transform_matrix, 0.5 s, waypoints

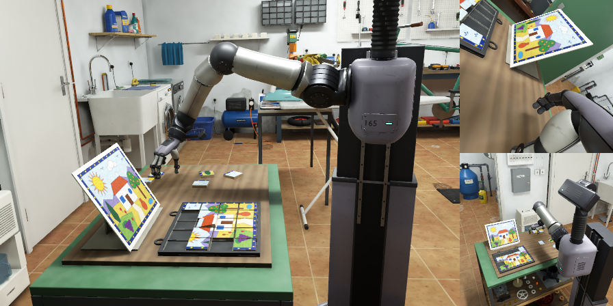R 130 -643 867, 4 -3 -100, 90 -43 5, 63, tips 13 1 105, 20 77 105, 5 77 105, -8 34 55. Base. Camera 1198 -40 1266, -91 -32 -27, -33 94 -4
matrix: 0.433 0.900 0.045 0.130 0.901 -0.432 -0.031 -0.643 -0.009 0.054 -0.999 0.867; gripper: 0.063; thumb: 0.013 0.001 0.105; index: 0.020 0.077 0.105; middle: 0.005 0.077 0.105; ring: -0.008 0.034 0.055
base: 0.000 0.000 0.000

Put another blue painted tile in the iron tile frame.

matrix: 0.925 0.380 0.003 0.054 0.380 -0.925 -0.009 -0.720 0.000 0.009 -1.000 0.859; thumb: 0.012 0.001 0.105
